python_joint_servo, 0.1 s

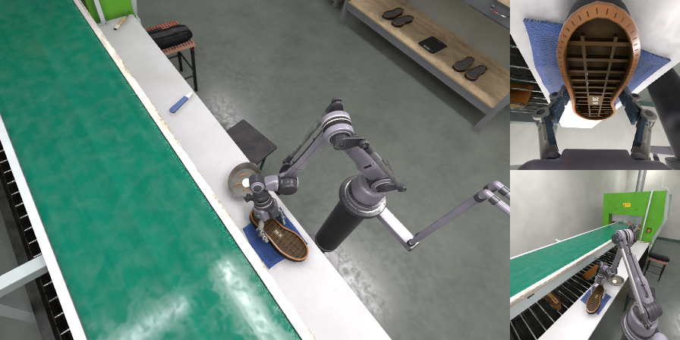R joints 32 43 164 21 109 -130, 312 -99 32, -10 46 -88, -98 -21 0, 83. Camera 689 157 1115, -36 -39 -84, -82 57 9
arm.servo_j([0.557, 0.753, 2.858, 0.366, 1.900, -2.277])
arm.gripper.move(0.083)

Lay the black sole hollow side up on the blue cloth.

arm.gripper.move(0.106)
